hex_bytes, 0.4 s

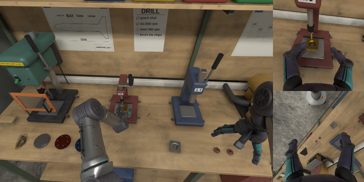R 247 352 160, 0 100 0, -66 0 75, 83, tips 0 -50 96, 8 49 97, -8 49 97. L -71 675 529, 4 43 90, 100 0 -4, 49, tips 0 31 96, 8 -28 97, -8 -30 97. Camera 813, 0 70 71, 100 0 0

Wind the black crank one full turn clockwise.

800801800800800800000800800800800800800800800800C3991E6D6867B0D7E18FD80080D80180081D801800838801
